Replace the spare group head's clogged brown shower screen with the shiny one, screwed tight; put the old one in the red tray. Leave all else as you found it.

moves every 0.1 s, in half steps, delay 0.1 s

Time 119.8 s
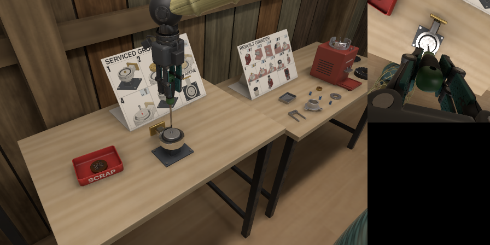C538 R488605430498600502555499583031e601514399

R501496503500394500500e524546537
R499496502500396500500
R500496504500398500500e515544528
R498496503500398500500
R498496503500398500500e507542523
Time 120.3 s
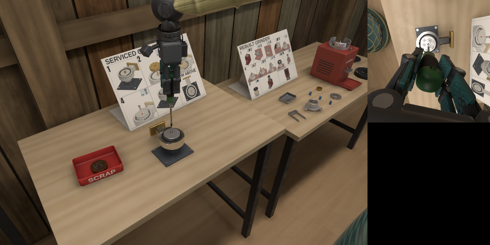C538 R488604431497600499459499591031e606525408

R497496501500398500500
R497498501500406500500e501536517
R496496500500442500500
R498498499
R499498497500498500500
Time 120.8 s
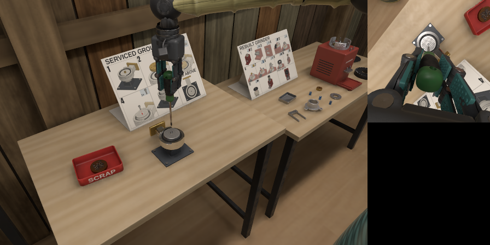C538 R488603432498600497408499538031e606533411

R501500498
R500502500500500500500
R498516499
R499528497
R499526497
